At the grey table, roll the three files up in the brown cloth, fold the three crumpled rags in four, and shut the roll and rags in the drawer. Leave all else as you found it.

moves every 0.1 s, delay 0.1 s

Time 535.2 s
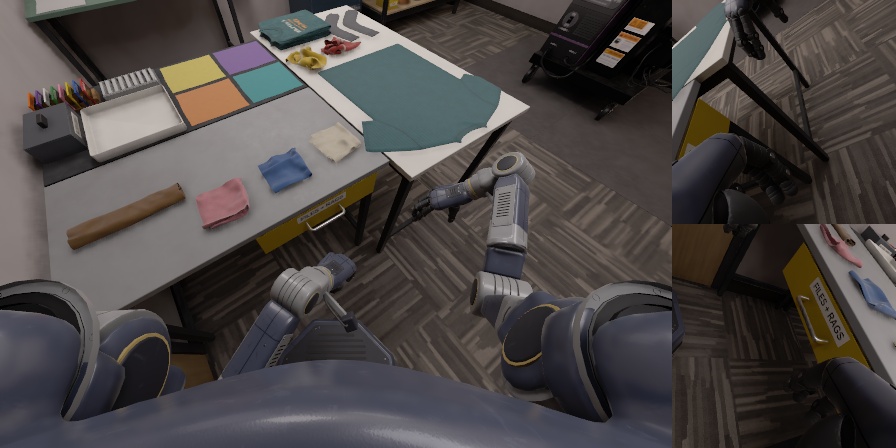C560 R574656344500600500400500509096t515490624i521603625m504603626r487589624l474578610e579620276 L501656295500600500435500424025t515473624i524434625m507433625r490460566l478460559e443625213 E500560

Rl500510495
R498499499500501500500t500508501i500488501m500492499r500493499l500491504 L498499499
R495499499501502501500t500511501i500484501m500488499r500489500l500489504 L495497500500499500500
R490499498501504503500t500515501i500487500m500488500r500489500 L490494501500497500500
R483500498501506504500t500513500i500489500m500487500r500489500l500489501 L484491501500495500500
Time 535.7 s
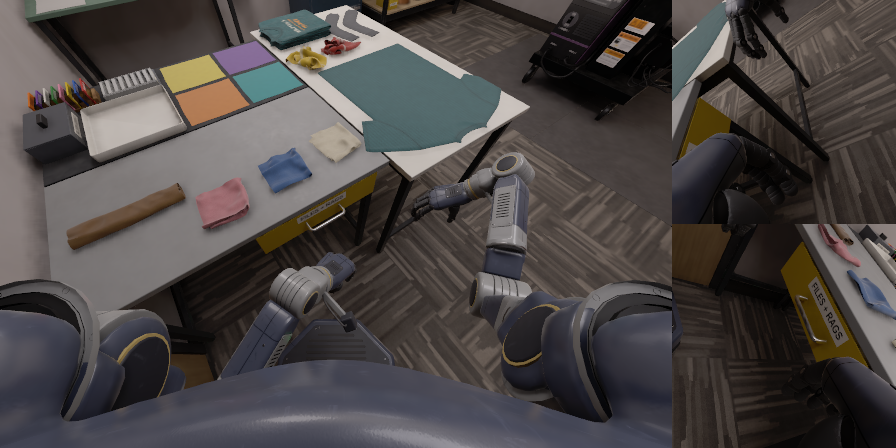C560 R573656344499600501401499511086t515495624i521594625m504598625r487597622l472592608e578621275 L500655295500600500436500423025t515473624i524434625m507433625r490460566l478460559e443624213 E500560

R477501497502509505500t500512500i500487500m500487500r500489500l500487500 L479488502500494500500
R474501496503511507500t500513500i500488500m500488500r500489500l500488500 L475486503500493500500
R472500496503511508500t500512500i500488500m500488500r500489500l500496500 L473485503500492500500
R471500496503511507500t500510500i500495500m500489500r500488500l500497500 L474485503500492500500
R471501497503511507500t500502500i500496500m500495500r500495500 L474485503500493500500
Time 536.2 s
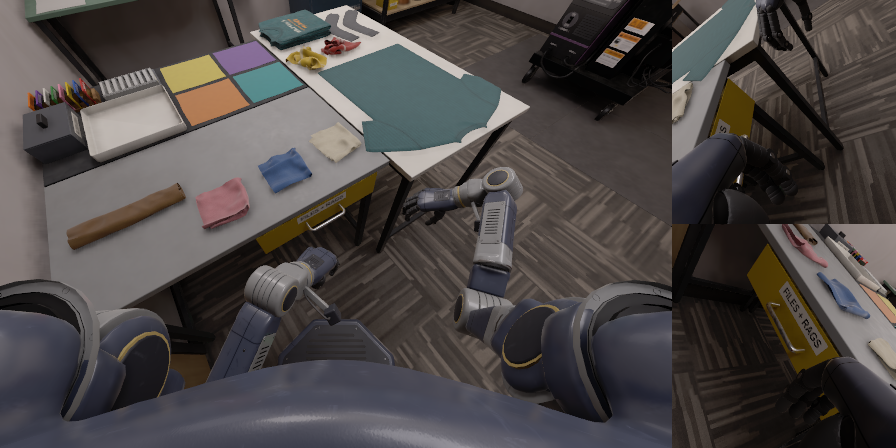C560 R560656343489599506405487527046t515516624i521575625m504578625r487580622l472575609e570627267 L489648297500600500446500416025t515473624i524434625m507433625r490460566l478460559e444622209 E500560

R471501497503511508500t500503500m500497500r500496500 L473485504501493500500
R472501496503511508500t500501500m499500500 L473485504500492500500
R471501495503511507500t501510498i500495499m500497499 L474484503500492500500
R470501497503511507500t500503500i500498500m500499500 L474484503500492500500
R470502498503511507500t500508499i500496500m500498500 L473486504500492501500
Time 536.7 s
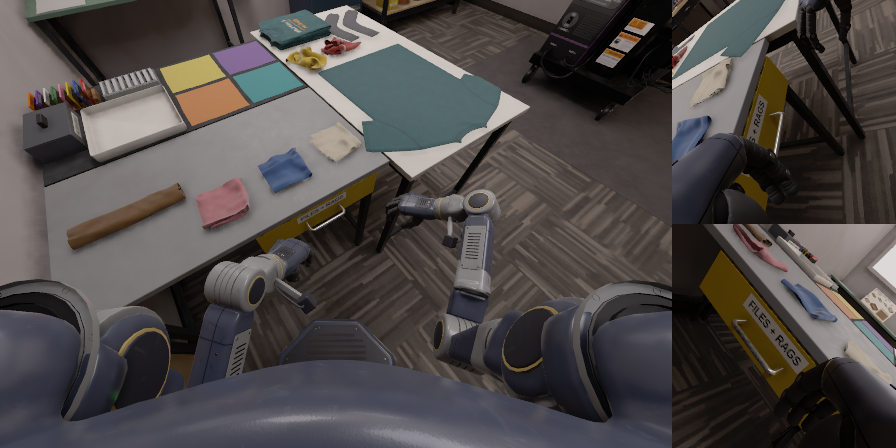C560 R544657342477596515415473546033t515523624i521570625m504572625r487572622l472574609e559631255 L474640299501600500459500409025t515473624i524434625m507433625r490460566l478460559e448621208 E500560

R468504499503510507500t500497501i500503501m500500501 L472487505500492501500
R467506500504510506500i500503500 L472488505500492500500
R466507501505509505500 L472488505500491500500
R465507501505509505500 L476490504500492500500
R472505501504507504500 L487495502
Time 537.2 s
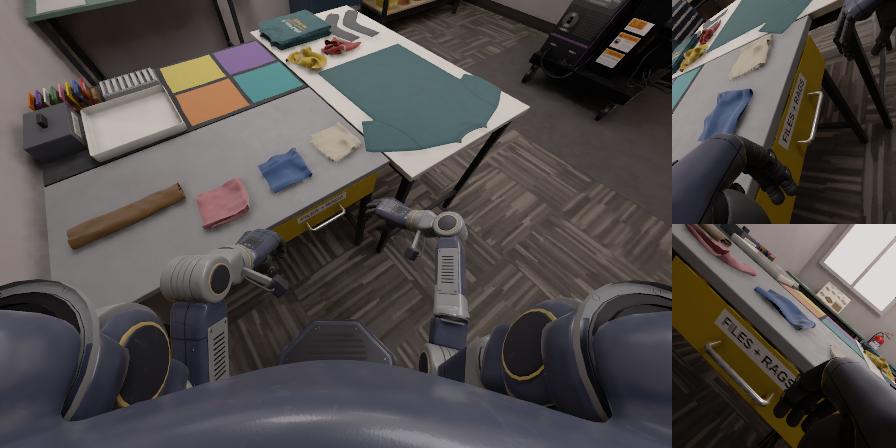C560 R526659343470592526430460559032t515523624i521571625m504571625r487572622l472573609e550632242 L459633302500600500474500403025t515473624i524434625m507433625r490460566l478460559e452625214 E500560

R487502500
hold
R501500499
hold
hold
